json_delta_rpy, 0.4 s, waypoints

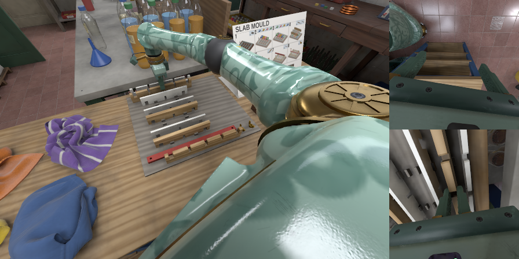R 633 -373 879, -1 -1 -100, 91 -41 0, 13. L 205 578 1012, 1 0 -100, 58 82 1, 110. Base. Head -48 54. Camera 136 -54 1311, 39 -44 -81, -74 -67 0

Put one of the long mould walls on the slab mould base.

{"right": {"position": {"x": 0.2, "y": -0.4, "z": 17.4}, "rotation": {"roll": 0.1, "pitch": 0.4, "yaw": 0.5}, "grip": 0.00}, "left": {"position": {"x": -0.4, "y": 0.0, "z": -0.6}}, "base": {"forward": 0.0, "left": 0.3, "turn_left": 0.0}}
